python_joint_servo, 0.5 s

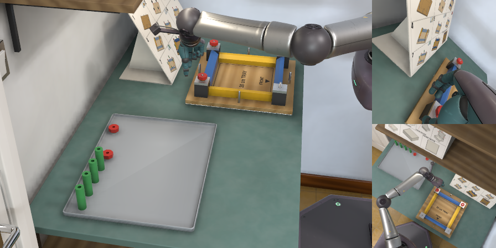R joints -44 84 -84 66 47 71 69, 664 5 925, 0 0 -100, 11 -99 0, 41, tips 14 19 124, 24 74 125, 7 75 125, -10 41 66, -22 39 60. Torso joints 699. Base. Camera 412 1499 1755, 14 -81 -57, -99 -17 0
arm.servo_j([-0.774, 1.459, -1.460, 1.159, 0.827, 1.237, 1.203])
arm.gripper.move(0.041)
arm.move_thumb(0.014, 0.019, 0.124)
arm.move_index(0.024, 0.074, 0.125)
arm.move_middle(0.007, 0.075, 0.125)
arm.move_ring(-0.010, 0.041, 0.066)
arm.move_little(-0.022, 0.039, 0.060)
torso.move(0.699)
base.move(0.000, 0.000, 0.000)

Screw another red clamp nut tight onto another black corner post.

arm.servo_j([-0.772, 1.459, -1.459, 1.160, 0.828, 1.235, 1.201])
arm.move_thumb(0.015, 0.019, 0.124)
arm.move_ring(-0.010, 0.041, 0.065)
arm.move_little(-0.021, 0.039, 0.060)
base.move(0.002, 0.141, 0.000)
